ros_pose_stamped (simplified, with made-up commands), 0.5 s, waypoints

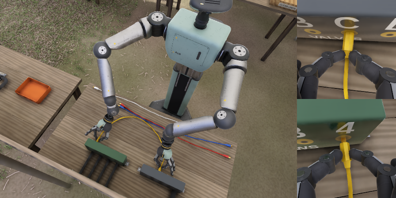R 699 -282 900, 68 -11 -73, 2 -99 17, 8, tips 0 -15 144, 23 78 145, 0 11 146, -23 77 145. L 648 155 896, 58 19 -79, 11 -98 -16, 1, tips 0 11 143, 23 -79 144, 0 -8 146, -23 -79 145. Base. Camera 941 143 2148, -46 -20 -86, -49 87 6
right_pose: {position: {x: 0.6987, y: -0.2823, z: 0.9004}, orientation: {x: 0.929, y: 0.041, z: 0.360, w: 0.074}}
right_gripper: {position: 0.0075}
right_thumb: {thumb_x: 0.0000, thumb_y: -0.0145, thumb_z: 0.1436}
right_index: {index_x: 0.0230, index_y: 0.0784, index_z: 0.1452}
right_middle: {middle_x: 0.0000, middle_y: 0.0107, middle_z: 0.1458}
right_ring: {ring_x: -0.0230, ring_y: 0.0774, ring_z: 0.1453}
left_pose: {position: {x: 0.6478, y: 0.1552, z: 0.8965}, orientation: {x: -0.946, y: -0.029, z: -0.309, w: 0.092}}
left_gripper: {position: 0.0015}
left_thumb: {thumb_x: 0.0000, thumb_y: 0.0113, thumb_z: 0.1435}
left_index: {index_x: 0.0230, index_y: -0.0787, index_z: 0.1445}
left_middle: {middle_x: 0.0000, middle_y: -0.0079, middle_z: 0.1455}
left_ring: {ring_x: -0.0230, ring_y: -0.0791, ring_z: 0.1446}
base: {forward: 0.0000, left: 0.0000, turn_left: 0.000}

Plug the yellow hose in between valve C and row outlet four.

right_pose: {position: {x: 0.7042, y: -0.2818, z: 0.9010}, orientation: {x: 0.928, y: 0.039, z: 0.364, w: 0.074}}
right_gripper: {position: 0.0000}
right_thumb: {thumb_x: 0.0000, thumb_y: -0.0155, thumb_z: 0.1436}
right_index: {index_x: 0.0230, index_y: 0.0780, index_z: 0.1454}
right_middle: {middle_x: 0.0000, middle_y: 0.0098, middle_z: 0.1458}
right_ring: {ring_x: -0.0230, ring_y: 0.0773, ring_z: 0.1454}
left_pose: {position: {x: 0.6473, y: 0.1551, z: 0.8966}, orientation: {x: -0.946, y: -0.029, z: -0.309, w: 0.092}}
left_gripper: {position: 0.0000}
left_thumb: {thumb_x: 0.0000, thumb_y: -0.0283, thumb_z: 0.1135}
left_middle: {middle_x: 0.0000, middle_y: 0.0455, middle_z: 0.0914}
left_ring: {ring_x: -0.0230, ring_y: -0.0790, ring_z: 0.1447}
base: {forward: 0.0001, left: 0.0000, turn_left: 0.000}
